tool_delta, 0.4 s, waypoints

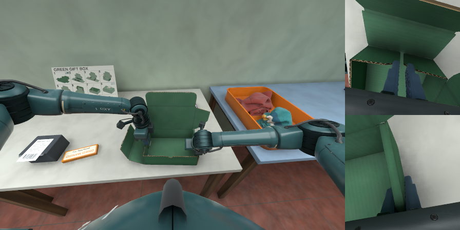R 113 517 342, 2 89 46, 100 -1 -2, 10. L -126 464 341, 0 100 1, 1 -1 100, 12. Base. Head 0 41. Camera 543, 0 66 75, 100 0 0

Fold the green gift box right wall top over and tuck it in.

R492506517490502500512 L501501508502500500501 B500500500
